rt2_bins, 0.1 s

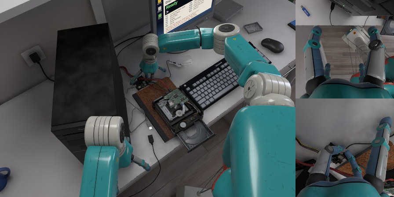R 440 -544 18, 12 3 -99, -60 80 -4, 6, tips 0 -10 123, 91 0 113, 0 9 122, -87 0 116. L 416 -46 276, 0 0 -100, 0 -100 0, 126, tips 0 73 123, 73 0 123, 0 -73 123, -73 0 123. Camera 269 138 937, 14 -52 -84, -99 -16 -7

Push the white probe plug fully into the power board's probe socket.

0 128 127 128 128 127 126 255 128 128 128 128 128 128 128 128 128 128 128 128 128 128 128 128 128 128 0 128 128 128 128 128 128 128 128 128 128 128 128
